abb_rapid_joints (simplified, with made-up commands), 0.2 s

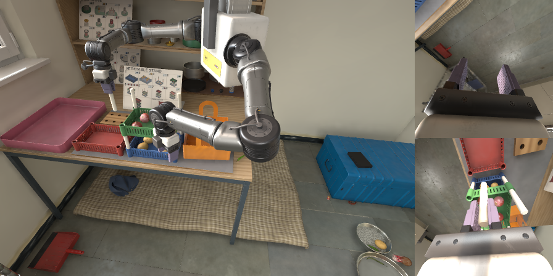R joints 86 25 -88 89 86 -90 -86, 563 -87 364, 0 -1 -100, -49 -87 0, 17. L joints 57 66 -74 124 71 -85 -103, 395 310 258, 0 0 -100, -34 94 0, 61. Torso joints 464. Base. Camera 496 896 813, -32 -70 -63, -92 38 4
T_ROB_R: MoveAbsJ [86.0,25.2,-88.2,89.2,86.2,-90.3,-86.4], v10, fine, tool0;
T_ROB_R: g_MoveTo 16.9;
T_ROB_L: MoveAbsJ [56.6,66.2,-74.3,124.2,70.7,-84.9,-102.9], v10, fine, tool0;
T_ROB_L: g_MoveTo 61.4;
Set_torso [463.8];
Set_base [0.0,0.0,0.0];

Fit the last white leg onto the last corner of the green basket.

T_ROB_R: MoveAbsJ [86.9,18.5,-87.9,86.9,86.9,-91.1,-82.1], v300, fine, tool0;
T_ROB_R: g_MoveTo 8.9;
T_ROB_L: MoveAbsJ [56.7,66.3,-74.3,124.3,70.7,-84.9,-102.9], v10, fine, tool0;
Set_base [-0.2,0.0,0.0];
